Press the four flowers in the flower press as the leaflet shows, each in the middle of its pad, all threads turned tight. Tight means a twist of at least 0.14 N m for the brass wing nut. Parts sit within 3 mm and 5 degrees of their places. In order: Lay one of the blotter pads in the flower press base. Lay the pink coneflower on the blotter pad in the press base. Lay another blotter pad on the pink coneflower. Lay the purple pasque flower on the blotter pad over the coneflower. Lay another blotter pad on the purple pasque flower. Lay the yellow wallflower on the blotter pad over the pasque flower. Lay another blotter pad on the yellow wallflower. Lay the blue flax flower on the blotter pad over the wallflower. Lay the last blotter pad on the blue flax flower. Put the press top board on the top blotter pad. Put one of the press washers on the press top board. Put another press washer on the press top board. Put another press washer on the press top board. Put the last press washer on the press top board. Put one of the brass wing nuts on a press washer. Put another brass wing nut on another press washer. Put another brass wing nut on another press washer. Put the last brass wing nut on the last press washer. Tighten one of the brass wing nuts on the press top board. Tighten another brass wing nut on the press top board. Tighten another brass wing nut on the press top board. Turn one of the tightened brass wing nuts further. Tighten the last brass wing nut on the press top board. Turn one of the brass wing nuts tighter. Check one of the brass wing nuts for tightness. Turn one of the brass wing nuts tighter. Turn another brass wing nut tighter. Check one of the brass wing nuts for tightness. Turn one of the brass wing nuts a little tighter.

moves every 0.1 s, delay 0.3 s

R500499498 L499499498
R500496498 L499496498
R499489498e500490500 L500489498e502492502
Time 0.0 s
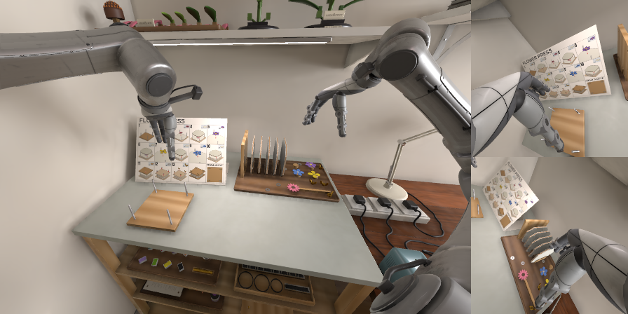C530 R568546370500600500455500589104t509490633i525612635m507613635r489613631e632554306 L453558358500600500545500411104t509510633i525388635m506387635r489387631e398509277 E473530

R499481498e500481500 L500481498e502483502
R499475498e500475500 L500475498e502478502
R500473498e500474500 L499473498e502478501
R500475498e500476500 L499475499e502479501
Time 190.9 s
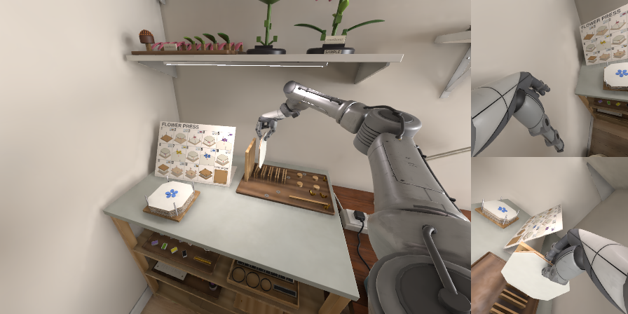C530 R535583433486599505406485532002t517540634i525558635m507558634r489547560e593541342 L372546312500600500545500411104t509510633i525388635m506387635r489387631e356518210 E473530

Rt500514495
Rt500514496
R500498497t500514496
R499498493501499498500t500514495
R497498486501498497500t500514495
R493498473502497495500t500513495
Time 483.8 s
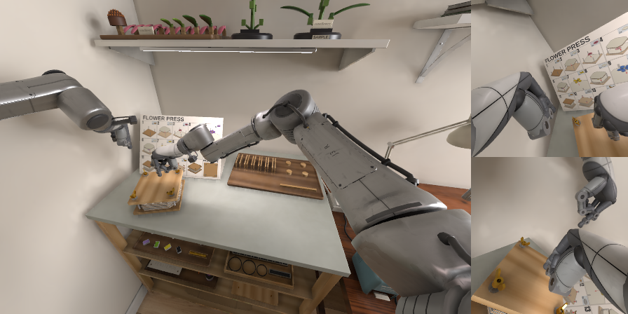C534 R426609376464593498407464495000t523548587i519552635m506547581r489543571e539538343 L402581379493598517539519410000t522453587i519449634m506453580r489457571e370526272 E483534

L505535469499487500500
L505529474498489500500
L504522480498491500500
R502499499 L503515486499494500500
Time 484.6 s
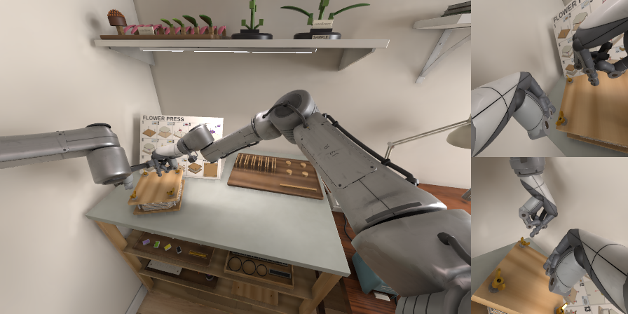C534 R426609376464593498407464495000t523548587i519552635m506547581r489543571e539538343 L405608356488598514566518427000t522453587i519449634m506453580r489457571e368534273 E483534

hold
hold
R501506498 L504502498500499501500
R501514498 L507504498
R501518498 L509505498
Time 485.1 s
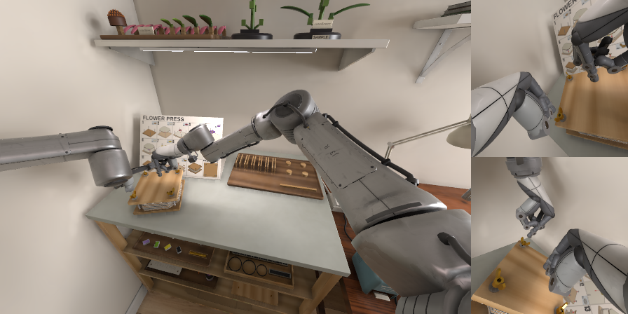C534 R426609376464593498407464495000t523548587i519552635m506547581r489543571e539538343 L405610355488599513567517427000t522453587i519449634m506453580r489457571e368534273 E483534

R501516499 L509504499
R501514498 L508505498
R502512498 L506507498
R501511499 L504509499
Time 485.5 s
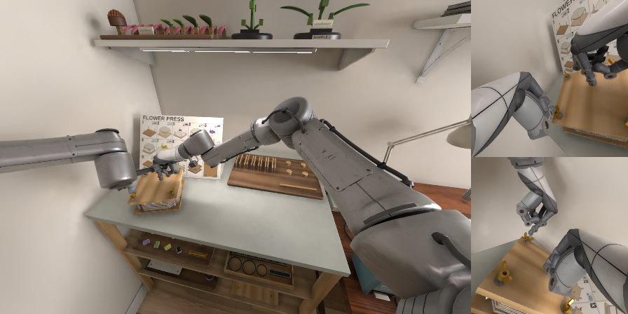C534 R426615376464593498407464495000t523548587i519552635m506547581r489543571e539542343 L407611355488598512567518428000t522453587i519449634m506453580r489457571e369535275 E483534

R501510500 L502510499
R501508499 L499507495
R501510499 L496503491
L492501491
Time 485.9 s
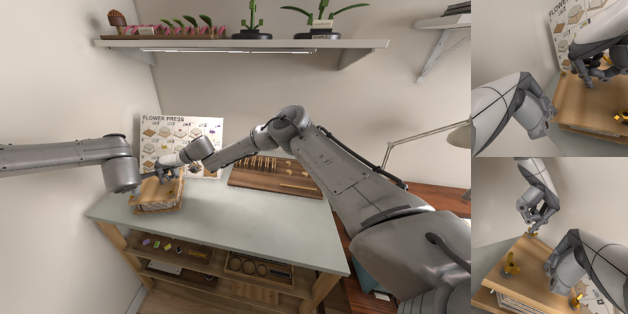C534 R426619376464593498407464495000t523548587i519551634m506547581r489543571e539547344 L409615355488598512567518428000t522453587i519449634m506453580r489457571e370537277 E483534

L489500494
L487500499
Ri499499500 L487500502i500498501
L488500505i499497501
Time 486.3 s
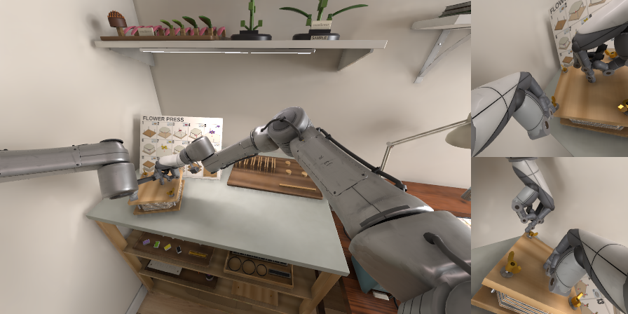C534 R425620376463593498407463495000t523548587i519552635m506547581r489543571e538548345 L407616352488598513567518428000t522453587i519450634m506453580r489457571e368538276 E483534

L489500507i499495502
R501509500 L493500510
L498499511i499494502
L503499511
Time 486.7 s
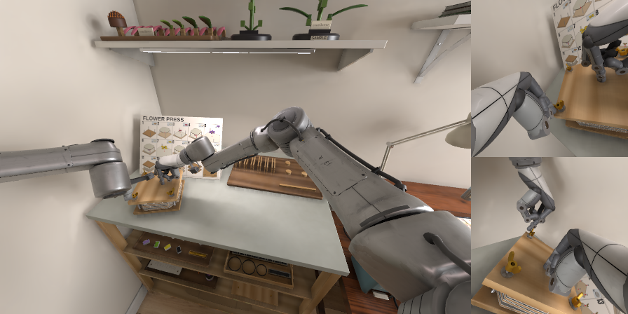C534 R425620376463593498407463495000t523548587i519552634m506547581r489543571e538548345 L402617353487598512567518428000t522453587i519452633m506453580r489457571e366538273 E483534

L507499510
Ri499501500 L510500508i499497501
L512500506
L513500502
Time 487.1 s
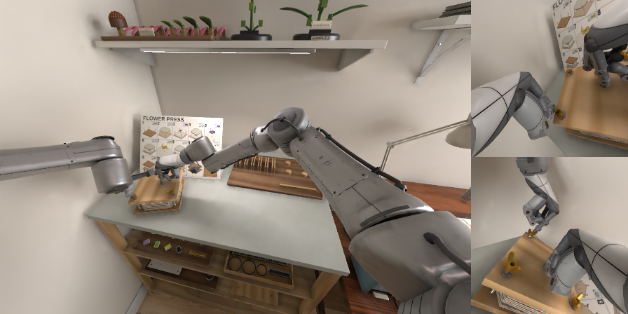C534 R426620377463593498407463495000t523548587i519552634m506547581r489543571e538548345 L401617357488598512567518428000t522452587i518447635m506453580r489457571e367539275 E483534

Ri499501500 L514500499i500501500
L513500495
L510500492
L506500490i501506498
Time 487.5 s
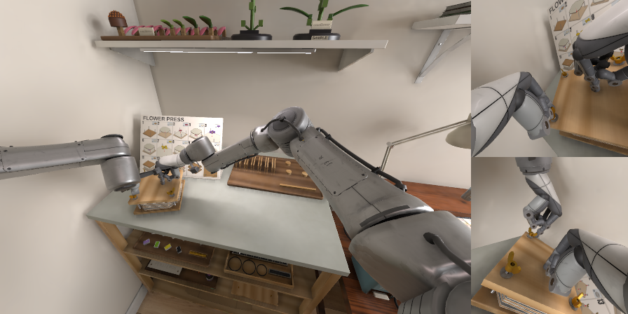C534 R426620376463593498407463495000t522548587i519551634m506547581r489543571e538548345 L406617359487598513567518428000t522452587i518443636m506453580r489457571e370539278 E483534

L502500489i501509498
L498500488i502510497
L493500488i501510497
Ri499502500 L489500490
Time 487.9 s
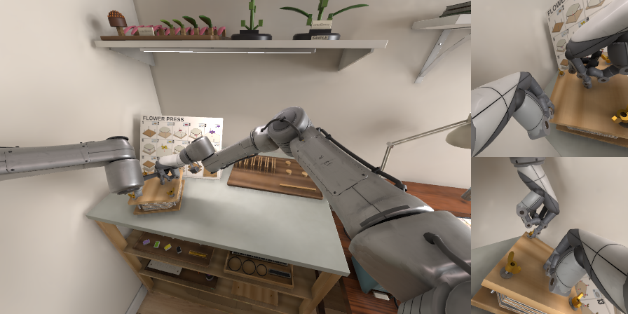C534 R426620376463593498407463495000t522548587i519551634m506547581r489543571e538548344 L409617356488598513567518428000t522452587i518441636m506453580r489457571e371539279 E483534

L487501494i500502499
L486501498
L487500502i500498501
L488500505i499498501
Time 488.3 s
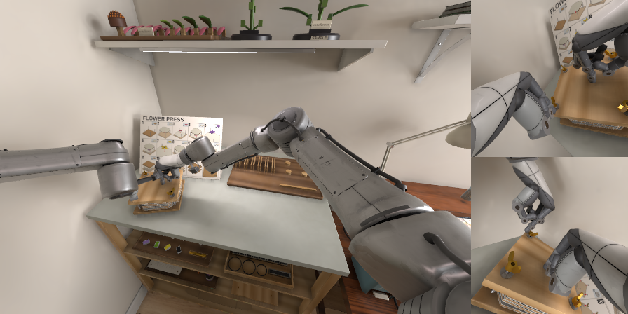C534 R426620376463593498407463495000t522548587i519551634m506547581r489543571e538548345 L407617352488598513567518428000t522453587i519452633m506453580r489457571e368538276 E483534

Ri499503500 L490500508i499496502
L495500510i499495502
Ri499504501 L499500511
L504500511i499495502
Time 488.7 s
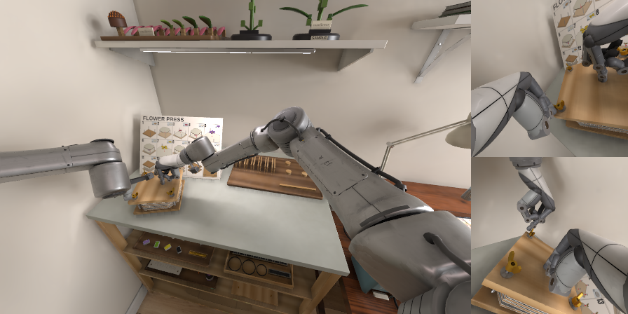C534 R426620376463593498407463495000t522548587i519551634m506547581r489543571e538548345 L402617353488598512567518428000t522453587i520454632m506453580r489457571e366538273 E483534

Ri499505501 L507500510i499494502
Ri499505501 L511500508i499494502
Ri498506501 L513500505
Ri498507501 L514500501
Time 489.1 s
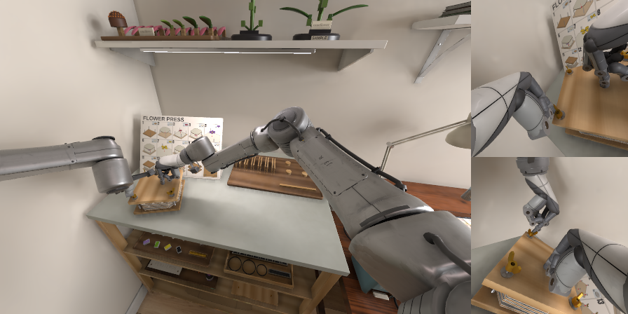C534 R426620377463593498407463495000t522548587i519552634m506547581r489543571e538548345 L402617357488598512567518428000t522453587i519450634m506453580r489457571e367539275 E483534

L514500497i500501500
Ri498507501 L512500494
Ri498508502 L509500492i500502499
L506500490i501507498
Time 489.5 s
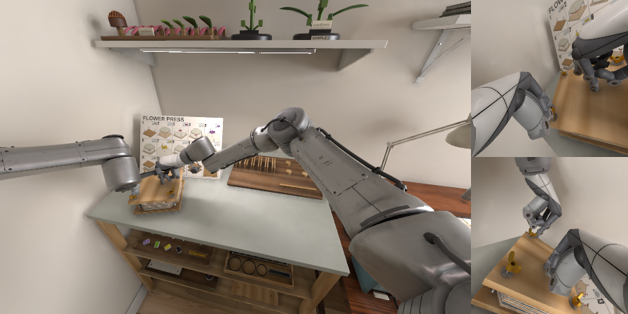C534 R426620376463593498407463495000t522548587i518552635m506547581r489543571e538548345 L406617359487598513567518428000t522452587i518443636m506453580r489457571e370540278 E483534

Ri498508502 L503500489i501509497
Ri498509502 L500500491i502513496
hold
hold
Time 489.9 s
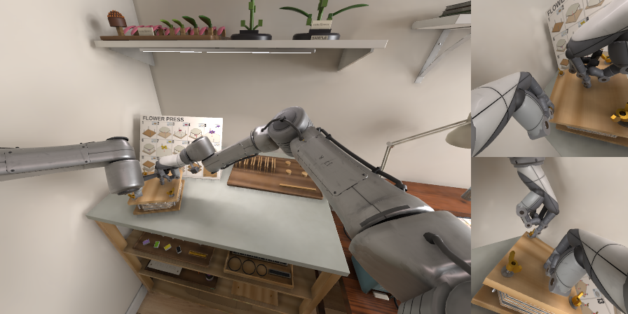C534 R426620376463593498407463495000t523548587i518553635m506547581r489543571e538548344 L409617356488598513567518428000t522452587i517440637m506453580r489457571e370539279 E483534

Li500501500
Li500501500
Li500501500
hold
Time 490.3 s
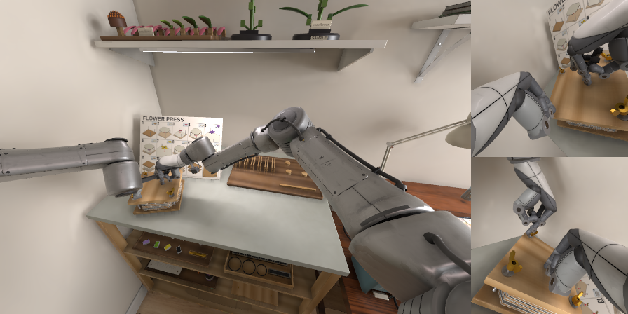C534 R426620376463593498407463495000t523548587i518554635m506547581r489543571e538548345 L409617354488598513567518428000t522452587i519451633m506453580r489457571e370539278 E483534

hold
hold
Li500499500
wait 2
Ri498507501 L497500497i500499500
L493500494
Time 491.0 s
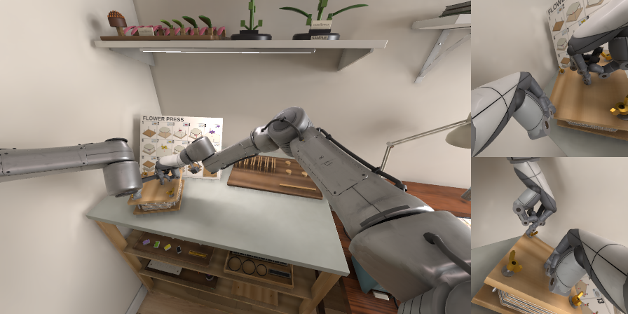C534 R426620376463593498407463495000t523548587i518554635m506547581r489543571e538548345 L409617354487598513567518428000t522453587i519451634m506453580r489457571e370539278 E483534

L490500493i499495501
L487500495
L486500499i498494502
L487500502i499497501e497497495
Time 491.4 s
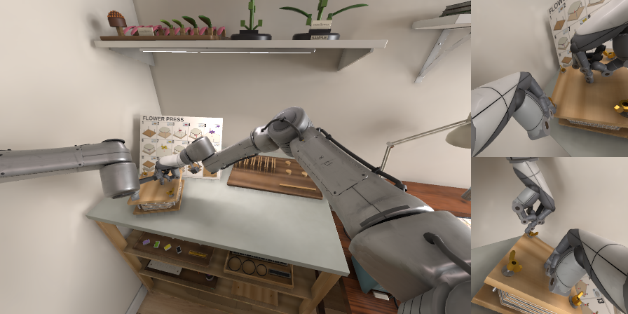C534 R426620376463593498407463495000t523548587i518554635m506547581r489543571e538548345 L408617353487598513567518428000t522453587i519452633m506453580r489457571e369539277 E483534

L489500506i499496501
L491500509i499495502
L495500510
L499500511i498493503
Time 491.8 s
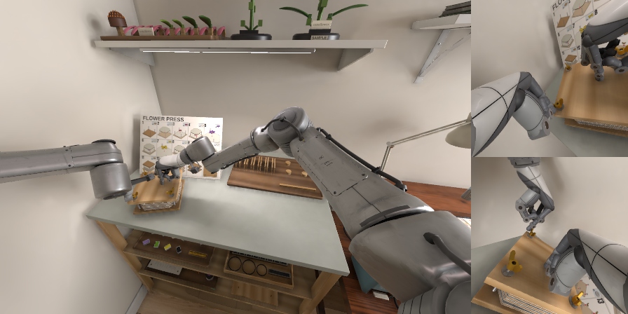C534 R426620376463593498407463495000t523548587i518555635m506547581r489543571e538548345 L402617352487598513567518428000t522453587i519452633m506453580r489457571e366538274 E483534

L504500511
L507500510
L511500507
L513500504
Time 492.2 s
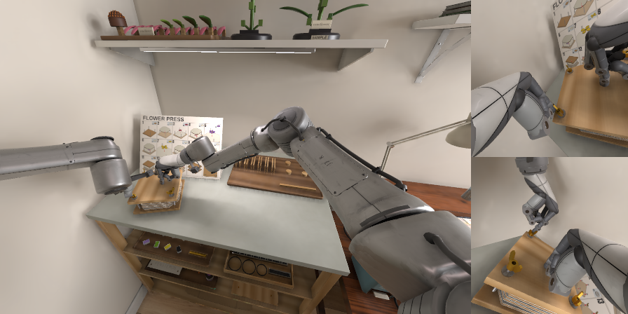C534 R426620377463593498407463495000t523548587i518554635m506547581r489543571e538548345 L401617357488598512567518428000t522452587i518447635m506453580r489457571e367538274 E483534

L514500500i499499500
L514500497
L512500494i500502499
L509500492
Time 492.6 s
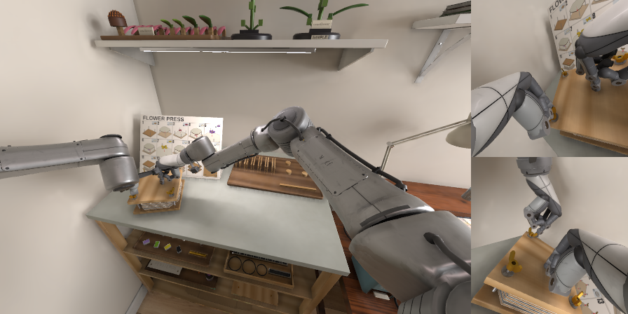C534 R426620376463593498407463495000t523548587i518554635m506547581r489543571e539548345 L405617359487598512567518428000t522452587i518445635m506453580r489457571e370538278 E483534

L505500490
L501500488i500502500
L496500489
L493500491
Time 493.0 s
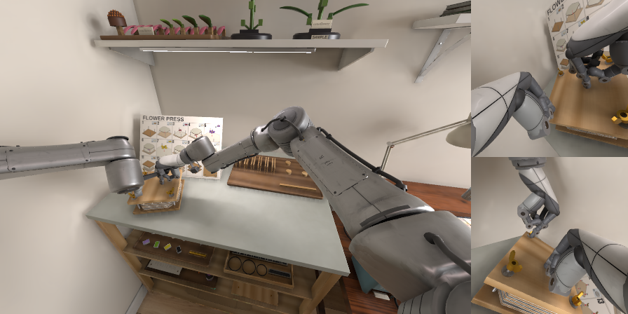C534 R426620376463593498407463495000t523548587i518554635m506547581r489543571e538548344 L409617356487598513567518428000t522452587i518447635m506453580r489457571e371538279 E483534

L494500494i500501500
Li499499500
L498500499
hold
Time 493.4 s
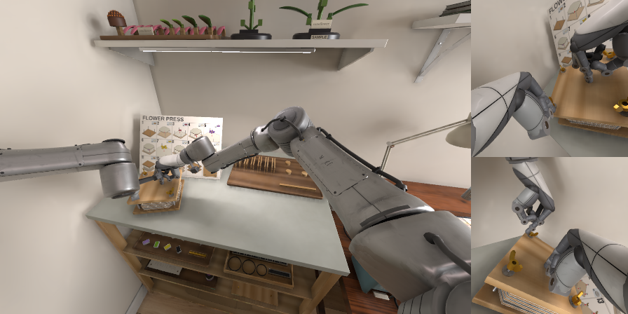C534 R426620376463593498407463495000t523548587i518555635m506547581r489543571e538548345 L408617353488598513567518428000t522452587i519449634m506453580r489457571e369538277 E483534

Li499497501
L494500499i499496502
Ri499506501 L487500498
L485500499
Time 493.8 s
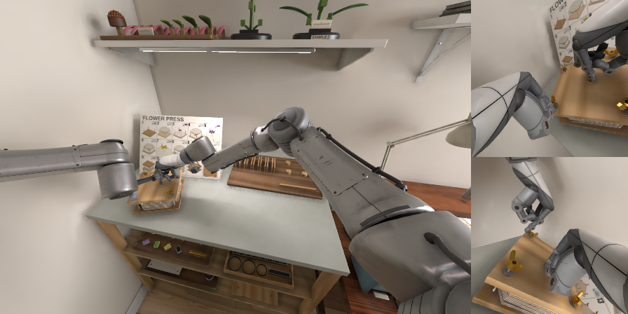C534 R426620376463593498407463495000t523548587i518555635m506547581r489543571e538548345 L407617352488598513567518428000t522452587i519450634m506453580r489457571e368538276 E483534

Ri499505501 L486500501i499499500
L488500505
L491501507
L495501508i499496501
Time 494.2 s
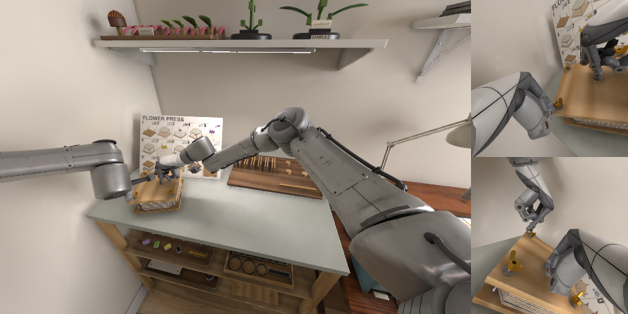C534 R426620376463593498407463495000t523548587i518555635m506547581r489543571e538548345 L403617352488598513567518428000t522452587i519449634m506453580r489457571e366538274 E483534

L498500510i499495501
L502500510
L505500509i499500500
L508500508i500503500
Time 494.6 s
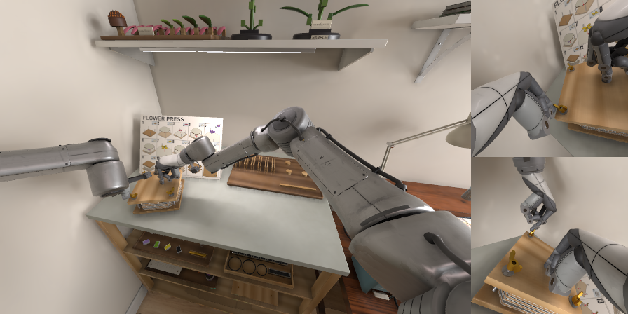C534 R426620377463593498407463495000t523548587i518555635m506547581r489543571e539548345 L400617355488598512567518428000t522452587i519449634m506453580r489457571e366538273 E483534

L510500506i500504499
L512500503i501506498
L513500500i501507497
L512499497i501504498
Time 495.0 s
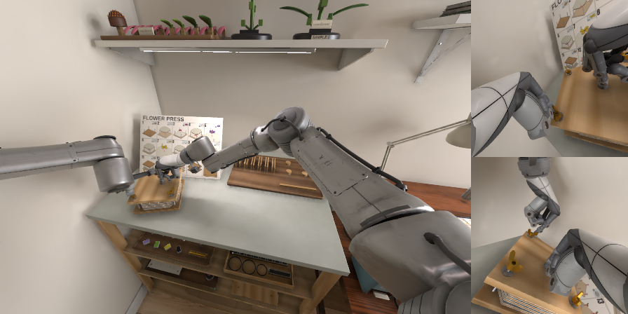C534 R426620377463593498407463495000t523548587i518554635m506547581r489543571e539548345 L402617358487598512567518428000t522452587i518447635m506453580r489457571e368538275 E483534

L512500494i501505498
L510500492i501506498
L507500490i502512496
L503500492i502514495
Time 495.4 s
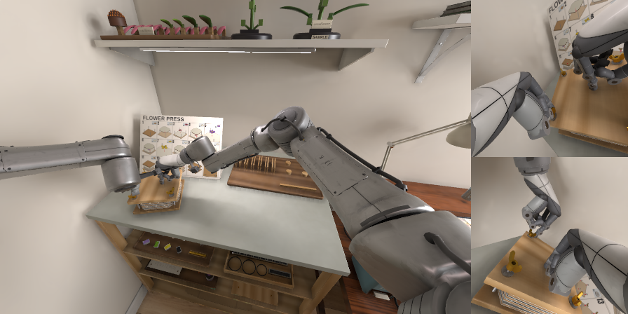C534 R426620376463593498407463495000t523548587i518554635m506547581r489543571e539548344 L406617358487598513567518428000t522452587i518444635m506453580r489457571e370539278 E483534

Li502513495
L499500500i502514494
L499499503
R498501500 L498494502i502512494
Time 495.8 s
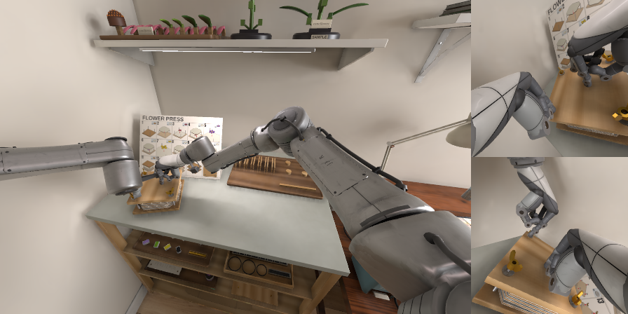C534 R426620376463593498407463495000t523548587i518555635m506547581r489543571e538548344 L408617356487598513567518428000t522452587i519449634m506453580r489457571e370538278 E483534

R496491500 L497488501i500504498
R496482499i499505501 L495487499i499494503
R499475498i500501500 L493487495i498491504
R501476498i500498499 L493489494i499494503
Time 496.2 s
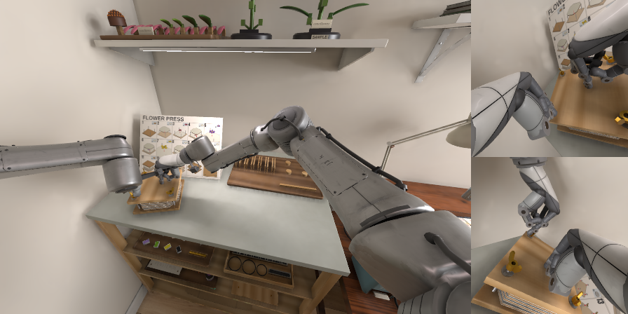C534 R425619376464593498407464495000t523548587i518555635m506547581r489543571e538547344 L408615356488598513567518428000t522453587i521461629m506453580r489457571e370538278 E483534

R502479498i500498499 L494491495i499498501
R501487499i500501500 L497495498
Ri500502501 Li499497501
Ri500502501 L500499500
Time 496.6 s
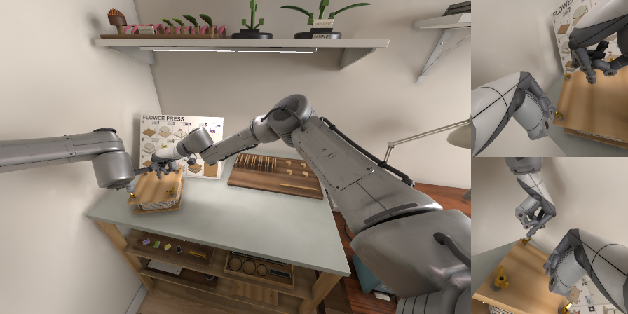C534 R425610376464593499407464495000t523548587i519551634m506547581r489543571e538540343 L405611355488598513567518428000t522453587i519452633m506453580r489457571e369535274 E483534

hold
hold
hold
R502499499500503500500 L501497502501502500500
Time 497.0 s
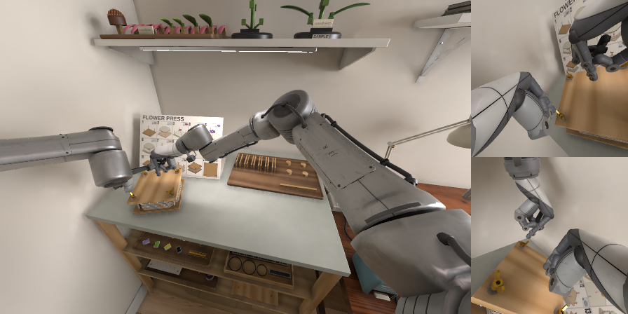C534 R425608376464593498407464495000t523548587i519552635m506547581r489543571e538538343 L404610355488598512567518428000t522453587i519449634m506453580r489457571e368534273 E483534

R502499500500505500500 L499495506502505500500
R501499500500509500500 L497492512504509501500
R501498501500513500500 L495491518505513502500
R502498502500517500500 L494491524506516502500
R502499502501519501500 L494492527507518502500
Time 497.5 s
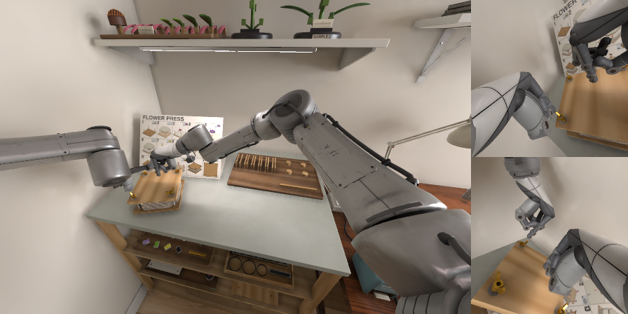C534 R425608376464593500407464499000t523548587i519552635m506547581r489543571e539538343 L404609356488598514565518426000t522453587i519449634m506453580r489457571e367534272 E483534

R502499502501519501500 L495495529507519502500
R501499502500519500500 L496497530506520502500
R501499503500519500500 L496499529505520502500
R500499502501519500500 L496502527504519501500e502505505
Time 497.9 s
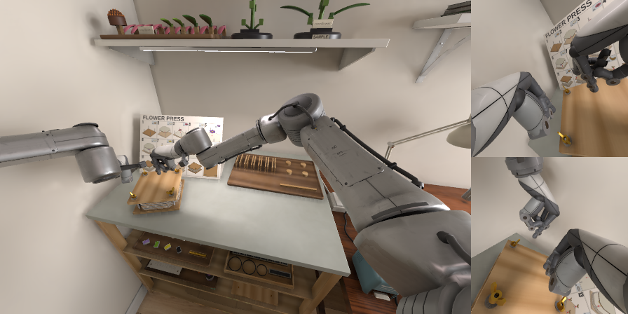C534 R425608378465593508409464520000t523548587i519552635m506547581r489543571e545541344 L401606367489597524547526416000t522453587i519449634m506453580r489457571e365534269 E483534

R500500501501518500500 L498505525503519501500
R500500501500517500500 L500505522503517501500
R500500500500514500500e489503499 L501505517503514501500
R500500499500510500500 L502505513502511501500
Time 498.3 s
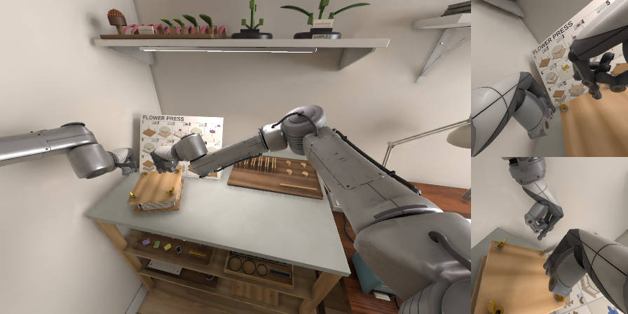C534 R425608379468593517418464544000t523548587i519552635m506547581r489543571e547548345 L400606379495595532521532408000t522453587i519449634m506453580r489457571e365536269 E483534

R500500499501507500500 L502503508502508501500
L502501504502505500500
R501499499500502500500 L502500501
hold
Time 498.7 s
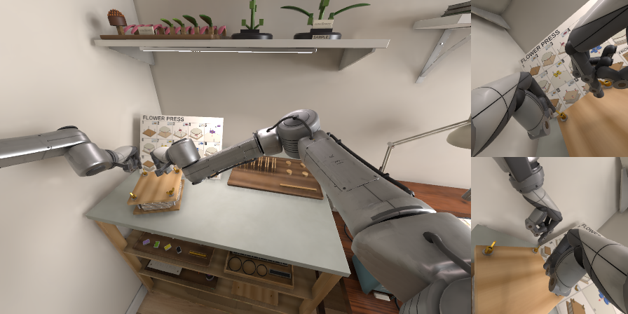C534 R425609380472593523429464560000t523548587i519552635m506547581r489543571e544550345 L400609387500594535501535406000t522452587i519449634m506453580r489457571e367537272 E483534

hold
hold
L502499499
hold
